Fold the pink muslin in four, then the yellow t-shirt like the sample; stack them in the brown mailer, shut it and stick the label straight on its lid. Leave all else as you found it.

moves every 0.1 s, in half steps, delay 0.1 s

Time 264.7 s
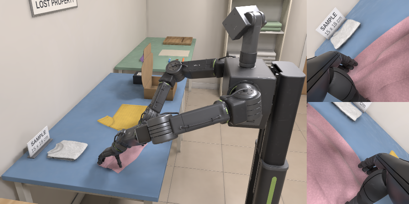C525 R469701551499600501408499538081t513490603i518589604m503590605r489590603l477588586e527614593 L444701507499600501592502462081t513511603i518411604m503410605r489410602l476412586e505617446

R503452501 L503452498499500498500
R502440503498498501500m501501500 L504440495m500498499
R503436510m501502499 L505436485499498498500m500496499
R503436517499496498500m500502499e507452524 L505436476499498498500
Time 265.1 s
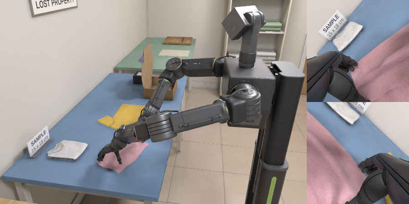C525 R469695551499600500408499538081t513490603i518589604m503587606r489590603l477588586e528610595 L444695506499600500593501462081t513511603i518411604m503414606r489410602l476412586e504613444

R501440525 L504438463499496498500e503456466
R501442532499496498500 L503444454499496498500m500499500e509454460
R501450532 L503452454
R501462530 L505462457499498498500
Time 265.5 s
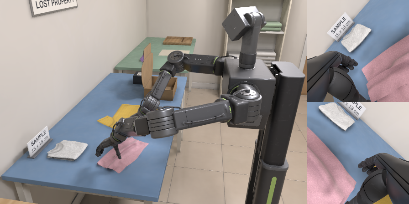C525 R469684555500600500407500536081t513490603i518589604m503589605r489590603l477588586e530601601 L445684501500600500593500464081t513511603i518411604m503411605r489410602l476412586e505605437

R502478520 L504478472
hold
hold
L502498499
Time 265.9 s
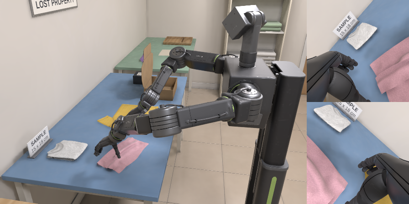C525 R469679559500600499406500535081t513490603i518589604m503589605r489590603l477588586e532598604 L445679495500600500594499465081t513511603i518411604m503411605r489410602l476412586e507602432

hold
hold
hold
R499502494t500505501i500491501m500494500r500494500l500496502 L498500504500502500500t500494501i500508501m500506500r500506500l500504502
R496504486500502500500t500511501i500486501m500488500r500488500l500492504 L493504509500504500500t500489501i500514501m500511500r500511500l501508504
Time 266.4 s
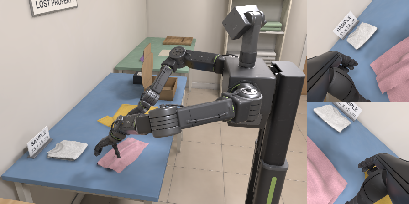C525 R469679559500600499406500535081t513490603i518589604m503589605r489590603l477588586e532598604 L445679495501600500594499465081t513511603i518411604m503411605r490410602l476412586e507601432

R493510476500504500500t500512501i500486501m500487501l500492504 L487510513500508500500t500488501i500514500m500512500r500512500l500508504
R491514468500506500500t500512500i500490500m500488500r500490499l500494503 L483512515501510502500t500487500i500511500m500512500r500512500l500506503
R490518467501508502500t500506500i500495500m500495500r500490500l500492502 L480516517501514502500t500489500i500505500m500511500r500511500l500508502
R490520464501508502500t500504500i500497500m500495500r500496500l500495502 L481520518501514502500t500495500i500504500m500505500r500505500l500509502
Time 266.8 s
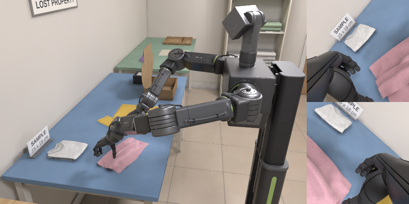C525 R467681555500600500407500538056t513504605i518572605m503573605r490576602l476579590e530600601 L442681497501600500592499460056t513495604i518428605m503426605r490426602l476421590e506603435

R490522467501508502500t500503500m500499500r500496500l500495501 L481524518501514502500t500498500i500501500m500500499r500503500l500504501
R492526470501510502500t500512500i500494500m500497500 L484524516501516502500t500493500i500505500m500501500l500502500
R494528474501510502500t499500500i500499500m500499500 L487526513501516502500t500498500i500501500m500502500
R496530477501508502500t500508499i500496499m500496499 L488528512501516502500t500495500i500503500
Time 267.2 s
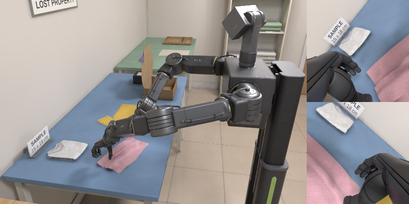C525 R465686549500600500410500543045t513512605i518568605m503571605r490570602l477572592e527604594 L438686500500600500587500452045t513489604i517432605m503430605r490430602l477429592e504606440

R495530484501508502500t500497500i500502500m500499500 L492530510499514503500t500502500i500499500
R497532488501508502500 L495532508500514504500
R500534493 L499532503501510502500
R502536496500504500500t500498500m500501500 L503534501501506502500
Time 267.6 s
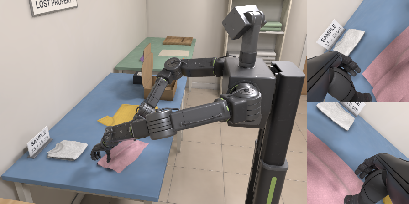C525 R464691546499600501412499548046t513510605i518569605m503569605r490570602l477572592e525609589 L436691502499600500583501444045t513489604i518432605m503431605r490431602l477429592e504611443

R502536499i500501500e497524483 L504536500
R503536501e498522485 L503536501e501526521
R501530502e501524490 L503532501e501522521
R503524501e504526495 L503522501
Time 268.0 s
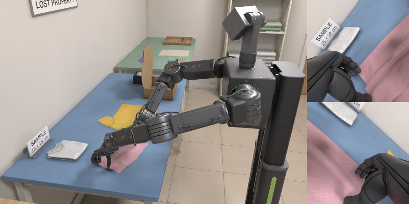C525 R464698546499600501413499549048t513509605i518570605m503570605r490570602l477572592e524613586 L436698502499600501582501442046t513490604i518432605m503431605r490431602l477429592e504616445

R503514501 L505514501
hold
R503500501 L504500500
hold
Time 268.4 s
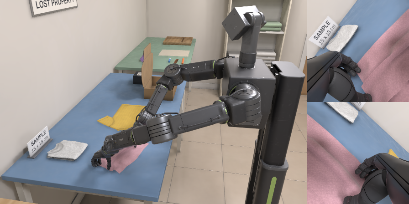C525 R464701546499600501413499549048t512509605i518570605m503570605r490570602l477572592e525616585 L436701502499600501582501442046t513490604i518432605m503431605r490431602l477429592e505618447

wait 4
L505496501
hold
hold
hold
L504498500
R503500501 L504500500
hold
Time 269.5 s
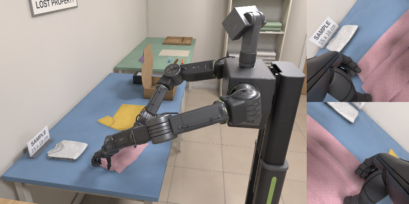C525 R464701546499600501413499549048t512509605i518570605m503570605r490570602l477572592e525616585 L436700502499600501582501442046t513490604i518432605m503431605r490431602l477429592e504617447

hold
R503500501
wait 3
Rt500493500i500506500m500506500r500506500l501504499 L506498499t500506500i500494500m500495500r500495500l501497500
R505500497t500486499i500511500m500511500r500512500l501508498 L508500498t500511500i500488500m500489500r500489500l500493499
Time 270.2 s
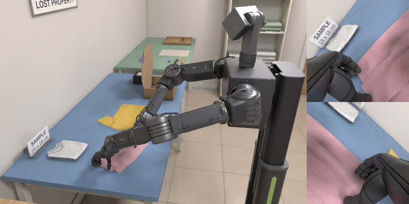C525 R464701546499600501413499549049t513509605i518570605m503570605r490570602l477572592e525616585 L436701502499600501582501442046t513490604i518432605m503431605r490430602l477429592e505618447

R507500496t500479497i500514500m500515500r500513500l500511496 L510500497t500516500i500484500m500485500r500487500l500490497
R510500497t500482497i500513499m500514500r500512500l500510495 L511500496t500515499i500487500m500484500r500485500l500489496
R510500497t500492499m500511500l500507497 L511498496t500510498i500493499m500490500l500490495
R510500497t500500501i500503499r500505500 L511498496i500496499
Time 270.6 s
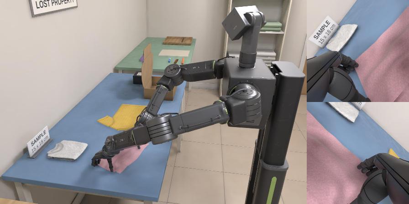C525 R465701546499600501413499549081t512487602i518587605m503587606r490586602l478582589e525617585 L437701501499600501582501442081t513508604i518413605m503413605r489413603l477416588e505617446

R510500497m500501500l499504498 L511500496
R510500497l499502499 L511500496
R508502498 L511500496
R510502497m500499500 L511498496
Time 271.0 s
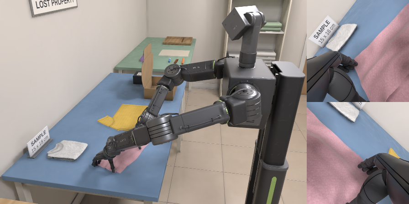C525 R466701545499600501413499549081t512490603i518589604m503591605r489590602l476588586e525617586 L438701500499600501582501443081t513511603i518411604m503411605r490411602l477413586e505617445

R510502497 L511500496
R510500497m500497500 L511500496
R510500497 L511500496
R510502497 L511500496
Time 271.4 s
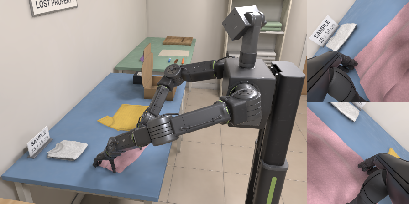C525 R468701544499600501413499549081t512490603i518589604m503591605r489590602l476588586e525617586 L440702500499600501582502443081t513511603i518410604m503410605r490411602l477413586e505617443

R508502498
Rm501498501 L508502498
Rt501500500
hold
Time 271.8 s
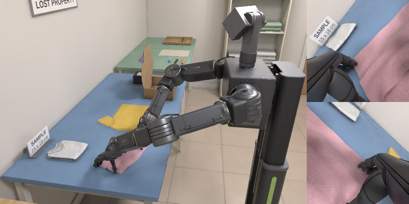C525 R468701544499600501413499549081t512490603i518589604m503591605r489590602l476588586e525617586 L441702499499600501582502443081t513511603i518410604m503409605r490411602l477413586e505617442

R502500499m500497501 Li500501500
Lm500502500
hold
Rm500497501
Lm501503501
Rt500501500
Lt501499500
Rt500502500m500497500
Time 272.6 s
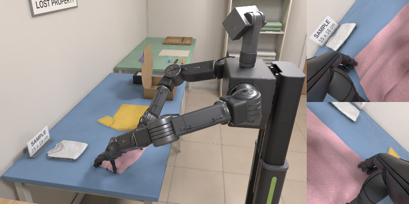C525 R468701544499600501413498549081t513490603i518589604m503590605r489590602l476588586e525617586 L441702499498600501582502443081t513511603i518411604m504410605r490411602l477413586e505617442

Rt500503500 Li500501500
Lt500499500m500503501
Lt500498500i500501500
Rt500498501 Lt500498500i500501501
Rt500497501 Lt500497501i500500501
Rt500497500 Li500499500
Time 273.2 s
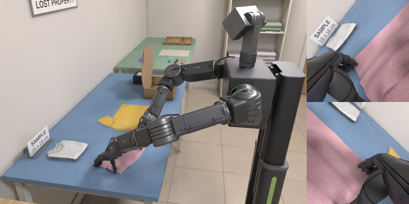C525 R468701544499600501413499549081t513492603i518589604m503589605r489590602l476588586e525617586 L441702499498600501582502443081t513508603i518411604m504410605r490411602l477413586e505617442

Lt500499500
hold
Lt500499500
Rm500499501 Lt500498501
Lt500499501
Rt499500500
Lt500499500
Lt500500499m500503500
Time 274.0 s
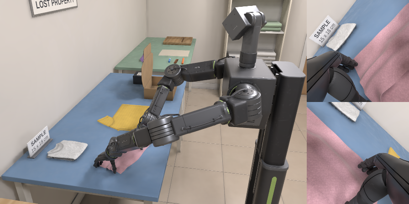C525 R468701544499600501413499549081t513489603i518589604m503589606r489590602l476588586e525617586 L441702499498600501582502443081t513507604i518411604m504410605r490411602l477413586e505617442

L503502501
Rm501500500
Lt500500501
Lt500502501
Lt500503501
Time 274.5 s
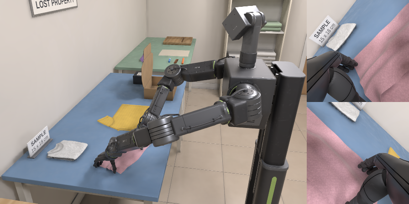C525 R468701544499600501413498549081t512489603i518589604m504589605r489590602l476588586e525617586 L440702499498600501582502442081t513507603i518411604m504411605r490411602l477413586e505617442

Lt500504499m499501501
Rt501500500
hold
Rm499500500
R503502501 L506502499
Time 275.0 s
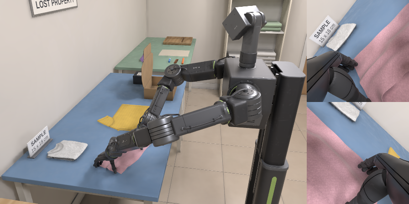C525 R469701544499600501413499549081t513489603i518589604m504589605r489590602l476588586e525617586 L440701499498600501582502442081t513511603i518411604m503411606r490411602l477413586e505617442

R505502501500498500500 L514502496499498498500t500499501m500500501
R511500503500494500500 L523500496499494498500m499500500
R517500501500492500500 L535500493499490498500m500502500
R523500503500488500500t499500500 L544500492500488500500
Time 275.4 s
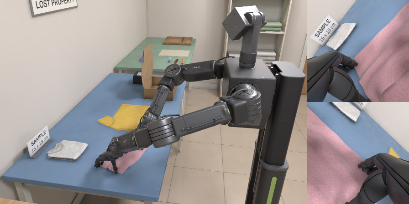C525 R469701544499600501412498547081t513489603i518589604m503590605r489590602l476588586e525617586 L442702498498600501583502444081t513510603i518411604m503410605r490411602l477413586e506616440

R525500504500486500500 L550500491500488500500
R527500503500486500500 L552502490500486500500
R527502503500486500500m501499501 L550502491499486498500
R526502501499486498500 L550502491499486498500m501500500
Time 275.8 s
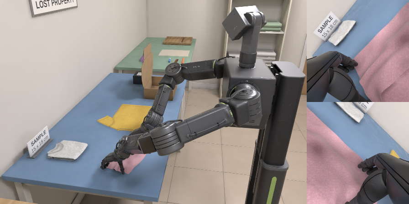C525 R473701544499600501408498540081t513489603i518589604m503590605r489590602l476588586e526616590 L450702497498600501587502451081t513510603i518411604m503411605r490410602l477413586e508618433

R526502501499486498500 L550502491499486498500
R524502502499486498500m500497501 L550502491500486500500
R526502501500486500500m500497500 L550502491500486500500m500501500
R524502502500486500500m500496500 L551502493501486497500
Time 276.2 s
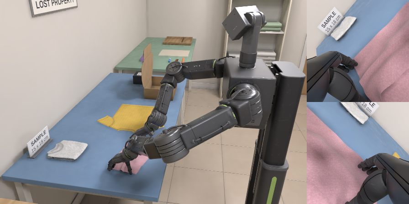C525 R477701544499600501405498531081t513489603i518589604m504591605r489590602l476588586e528615593 L459702495498600500591502458081t513510603i518411604m504410605r490410602l477413586e511621427

R524502502499486498500 L550502494501486497500t500501500m499501500
R522502501499488498500 L545502494499488498500
R519500500499490498500 L536502495500490500500
R514500501500492500500t500501500 L528502497500492500500
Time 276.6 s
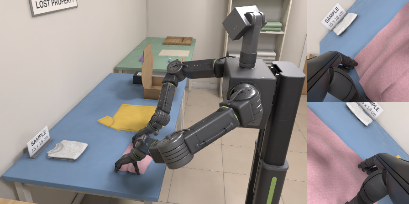C525 R481701544499600501403499524081t513489603i518589604m504590605r489590602l476588586e529615596 L467702494498600500594502466081t513511603i518411604m503410605r490410602l477413586e514623423

Rm499497501 Lm500501501
L509502499499498498500
hold
hold
Rt500501500
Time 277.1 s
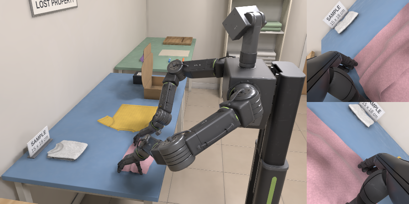C525 R483701544499600501402498521081t513491603i518589604m503589605r489590602l476588586e529615597 L469702493498600500595502469081t513511603i518411604m503409605r490410602l477413586e515624422

Rm500499501
hold
Rt500501500m500499500 Lm500503501
Rt500499500 Lm501503500
Rt500498500
hold
Rm501499500 Lm500503501
Rt500503501i500499500m501498500 Lt500499500i500501500m500504501l499501501
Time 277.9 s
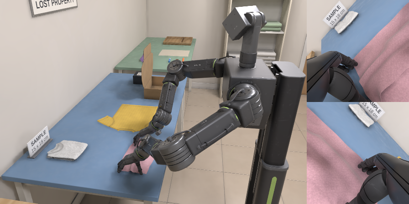C525 R483701544499600501402498521081t513489603i518589604m503589605r489590602l476588586e529615597 L469702493498600500595502469081t513511603i518411604m504410605r490410602l477413586e515624422

R501484502497494499500t500511501i500494501m500493500r500494500l500496502 L503486501499506498500t500494501i500506501m500508500r500506500l500505503
R501460502497482499500t500511501i500489500m500488500r500489500l501491504 L503460501500516496500t500489501i500511501m500513500r500511500l500509504
R500450500497474499500t500511500i500491499m500487500r500489500 L503448501500524496500t500485501i500510500m500512500r500511500l500510504
R500458500499470498500t500510500i500494499m500488500r500489500l500495503 L504456502499528498500t500487500m500512500r500511500l500509503
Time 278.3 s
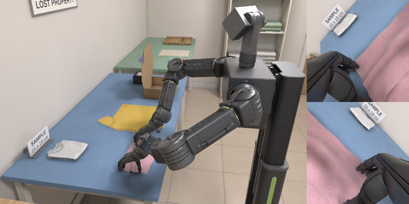C525 R482698544499600500401499515066t513500605i518578607m504580605r490581602l477581589e530613599 L469698493499600500593501463069t513502604i517421607m504420605r490419603l477420590e515622421

R497472502499468498500t500506500i500498499m500495500r500491500l500493502e506464518 L507470503500528500500t500495500i500507499m500505500r500509500l500506501
R490480503500466500500t500505500i500495500m500496500r500496500l500493502e507474516 L506478506500530500500t500496500i500504500m500505500r500504500e495472496
R485482506500464500500i500495500r500497500e512488521 L507482508500532500500i500504500m500502500r500503500e493468500
R482484506500462500500t500514499i500494500m500496500e512492521 L511484510500534500500t500485499i500505500m500504500e494472501
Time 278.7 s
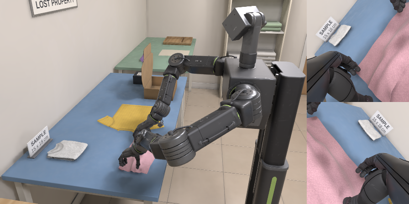C525 R481693545500600500400500495051t513508604i518572605m504571605r490572602l477573592e531606603 L470693494500600500585500447052t513493604i517428605m504429605r490428603l477428591e515617418

R479486508500462500500t500501500i500499500m499500500e507486512 L514486512500534500500t500499500i500501500m500501500e496478500
R477488509498462501500e504482507 L516488516500532500500t500502500e493478504
R476490507498462501500i500501500m500501500e503486505 L516490516500532500500i500499500
R475492508500462500500e502490503 L517492518500532500500
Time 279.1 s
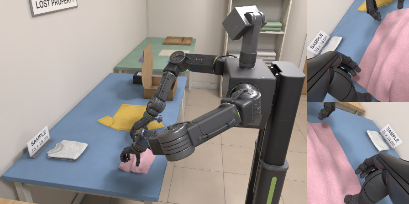C525 R477690546500600500404500472047t513511604i518570605m503570605r490571603l477572592e533604605 L472690496499600500573500431047t513490604i517430605m504431605r490430603l477428591e514612418

R475492508500462500500e498490497 L517492520500534500500e492486510
R477494509500462500500e491484489 L518494522502534499500e482470525
R478494506498462501500e485470479 L516496523501534497500e480462528
R481496504498462501500e477458460 L515496521500534500500e478462534
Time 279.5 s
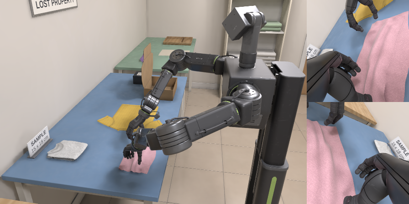C525 R473690547501600500413500450048t513509604i518570605m503570605r490570603l477572592e533602605 L475689500500600500557501418048t513491604i517430605m504431605r490430603l477428591e513608420

R481496504501464502500e478468462 L514498524500532500500e482478529
R481494500501466502500 L513498525500532500500e486488527
R483496491501466502500 L514498531500532500500e487500529
R489500481498462501500 L516498542500532500500e486508531
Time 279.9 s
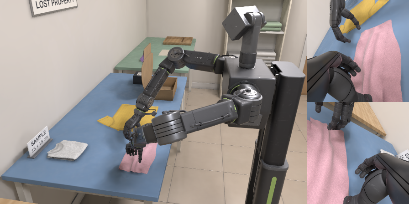C525 R469689547500600500426500432048t513509604i518570605m503570605r490570603l477572592e530597600 L477689504500600500539500408048t513491604i517430605m504431605r490430603l477428591e509604425

R488502472498460501500 L516500551500534500500
R485504463498460501500 L520504558500534500500
R482504455500462500500 L520506560500536500500
R484508449500462500500 L520508560500536500500
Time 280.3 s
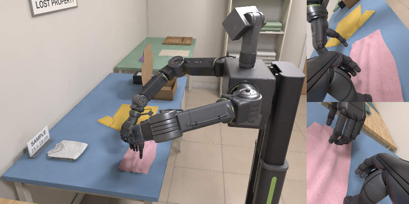C525 R466690542500600499444500417048t513509604i518570605m503570605r490570603l477572592e531610601 L479690513500600500519500402048t513491604i517430605m504431605r490430603l477428591e507606431

R485510448500462500500 L518510557500536500500
R488512452498462501500 L517512553503534501500
R490512459498464501500 L514512543503534501500
R494514471498466501500 L511514531501530502500
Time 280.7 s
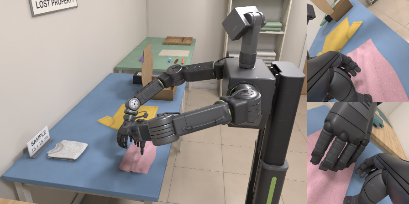C525 R462692534501600499465500406048t513509604i518570605m503570605r490570603l477572592e528619592 L482692523500600500498500400048t513491604i517430605m504431605r490430603l477428591e505613438

R498516480501472502500 L510518520500526500500
R501524490501480502500 L506524510500518500500
R502530496 L503530505
R502536499 L502536499e503524517
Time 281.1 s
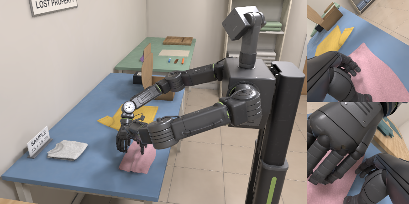C525 R462695530501600499481499402048t513509604i518570605m503570605r490570603l477572592e526625583 L483696526501600500483500402048t513491604i517430605m504431605r490430603l477428591e506619443

R503532501 L502534499
R503520501
L503508501
hold
